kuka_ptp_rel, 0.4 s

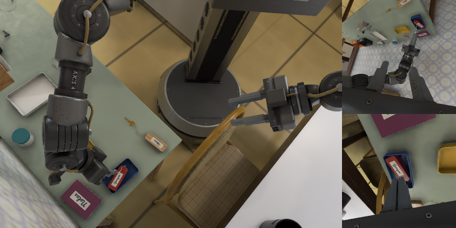R joints 91 46 -124 52 -51 43 -27, 602 -478 81, 7 42 -91, -70 -62 -34, 1. L joints 77 3 -54 89 -70 -5 77, 508 -169 341, 0 -82 -57, 100 0 0, 40. Torso joints 759. Camera 742 -393 900, -37 12 -92, 2 99 12

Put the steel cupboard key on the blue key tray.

R: PTP_REL {A1 -0.51, A2 0.74, A3 2.28, A4 3.74, A5 0.20, A6 -3.40, A7 2.00}
R: GRIP(0.3)
